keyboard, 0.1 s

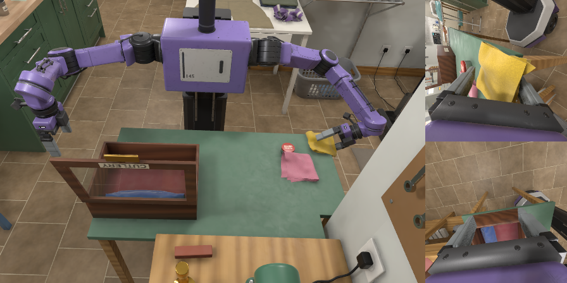R -451 706 640, 0 100 0, 0 0 100, 92. L 510 928 861, -82 58 0, 58 82 0, 88. Base. Camera 931, 3 73 68, 100 -4 0

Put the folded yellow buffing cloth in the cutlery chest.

L> d2 r1
